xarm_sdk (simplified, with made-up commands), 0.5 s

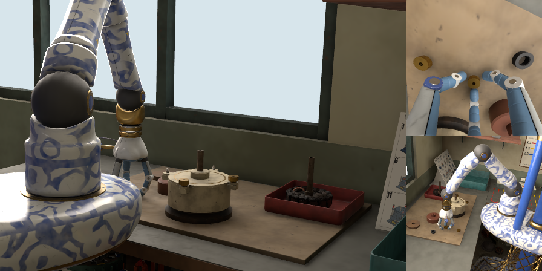R 376 290 27, 0 0 -100, 98 18 0, 35, tips 0 -25 147, 22 12 147, -22 13 147. Base. Camera -406 -1039 473, 60 78 -19, 80 -60 3
arm.set_servo_cartesian([375.7, 289.9, 26.7, -179.9, 0.2, 100.5])
arm.set_gripper_position(208)
arm.move_thumb(0.0, -25.1, 146.9)
arm.move_index(22.3, 12.4, 146.6)
arm.move_middle(-22.0, 12.9, 146.9)
base.move(0.0, 0.0, 0.0)

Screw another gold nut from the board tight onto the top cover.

arm.set_servo_cartesian([376.0, 290.0, 25.8, -180.0, 0.2, 101.0])
arm.set_gripper_position(136)
arm.move_thumb(0.0, -17.7, 146.9)
arm.move_index(18.1, 10.3, 146.5)
arm.move_middle(-17.0, 9.8, 146.7)
base.move(0.2, 0.0, 0.0)
